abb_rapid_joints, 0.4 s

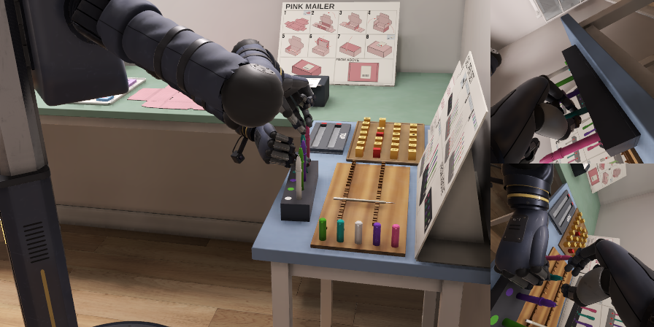R joints 51 65 -72 134 25 -64 21, 468 -222 153, 36 -35 -86, 70 72 0, 20, tips 15 29 124, 24 64 125, 6 64 125, -10 40 66, -21 39 60. L joints 49 10 -92 80 -14 5 -17, 470 -224 67, 71 -66 -26, 68 73 0, 0, tips 15 -38 123, 16 -54 125, 6 -44 70, -10 -40 62, -21 -40 56. Torso joints 740. Base. Camera -204 -1308 615, 40 83 -39, 89 -45 -5
T_ROB_R: MoveAbsJ [50.9,64.8,-71.6,134.4,25.2,-64.4,21.4], vmax, fine, tool0;
T_ROB_R: g_MoveTo 19.9;
T_ROB_R: Set_thumb [14.8,29.3,124.4];
T_ROB_R: Set_index [23.5,64.1,125.4];
T_ROB_R: Set_middle [6.3,64.2,125.1];
T_ROB_R: Set_ring [-9.6,40.3,65.7];
T_ROB_R: Set_little [-21.3,39.3,59.8];
T_ROB_L: MoveAbsJ [48.9,10.0,-91.9,79.8,-14.2,5.4,-17.2], vmax, fine, tool0;
T_ROB_L: g_MoveTo 0.0;
T_ROB_L: Set_thumb [15.3,-37.9,122.9];
T_ROB_L: Set_index [16.3,-54.4,124.8];
T_ROB_L: Set_middle [6.2,-43.6,69.9];
T_ROB_L: Set_ring [-9.7,-40.3,61.6];
T_ROB_L: Set_little [-21.1,-39.8,56.0];
Set_torso [739.6];
Set_base [0.0,0.0,0.0];

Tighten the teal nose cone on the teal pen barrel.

T_ROB_R: MoveAbsJ [50.9,64.7,-71.6,134.5,25.1,-64.7,21.4], vmax, fine, tool0;
T_ROB_R: g_MoveTo 20.0;
T_ROB_R: Set_thumb [14.9,29.3,124.4];
T_ROB_R: Set_index [23.5,64.0,125.5];
T_ROB_R: Set_middle [6.3,63.9,125.0];
T_ROB_R: Set_ring [-9.6,40.5,65.7];
T_ROB_R: Set_little [-20.7,38.7,59.0];
T_ROB_L: MoveAbsJ [48.8,10.4,-92.0,80.5,-14.3,5.3,-17.2], vmax, fine, tool0;
T_ROB_L: Set_thumb [19.2,-67.4,107.7];
T_ROB_L: Set_index [23.3,-22.7,105.9];
T_ROB_L: Set_middle [6.2,-43.7,65.1];
T_ROB_L: Set_ring [-9.6,-41.4,57.2];
T_ROB_L: Set_little [-20.7,-40.5,52.7];
Set_base [-0.1,0.0,0.0];
